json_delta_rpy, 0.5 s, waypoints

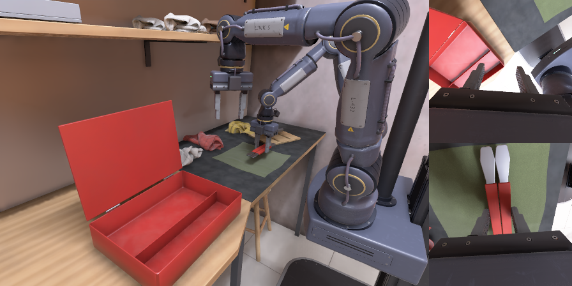R 422 -95 50, 0 0 -100, -99 11 0, 40. L 399 250 283, 1 0 -100, -71 -71 -1, 60. Base. Camera 57 845 471, 51 -77 -38, -83 -56 2

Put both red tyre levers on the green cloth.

{"right": {"position": {"x": -0.1, "y": 21.5, "z": -23.4}, "rotation": {"roll": 0.1, "pitch": 0.1, "yaw": 0.6}, "grip": 0.32}, "left": {"position": {"x": 0.2, "y": 0.3, "z": -0.1}}, "base": {"forward": 0.0, "left": -0.2, "turn_left": 0.0}}
